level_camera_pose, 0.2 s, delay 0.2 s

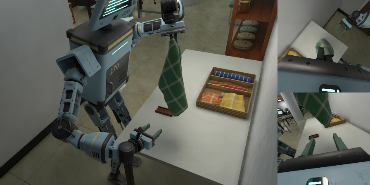R 20 812 780, 60 16 78, 79 -4 -61, 60. L 139 492 979, 8 83 -55, -99 12 3, 2. Base. Camera 1825, -4 60 80, 100 7 0
R505703445560516578579496439060 L535623495508583445401512503002 B500500500

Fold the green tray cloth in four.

L535623494514583445402504482000
